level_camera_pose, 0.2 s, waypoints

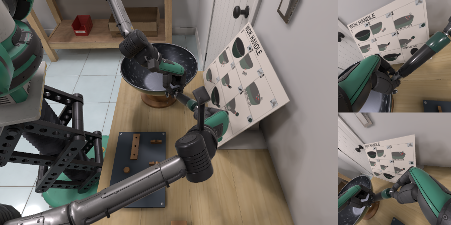R 78 415 341, -31 50 81, 95 19 25, 0, tips 12 42 124, 17 48 125, 7 44 67, -10 40 60, -21 40 54. L 20 493 476, 9 98 -19, -92 1 -40, 0, tips 16 -37 123, 16 -55 125, 7 -45 63, -10 -44 55, -23 -42 51. Base. Camera 646, -1 78 62, 100 1 0
R519604335469550581595519525000t500500500i500500500m500500500r500500500l500500500 L505623369509598481408501460000t500500500i500500500m500500500r500500500l500500500 B500500500

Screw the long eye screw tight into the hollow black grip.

R519604336469550581584555498000t507520492i504480490m500500497r500501498l500500499 L505623369509598481408501461000t502468484i507533480l501499499
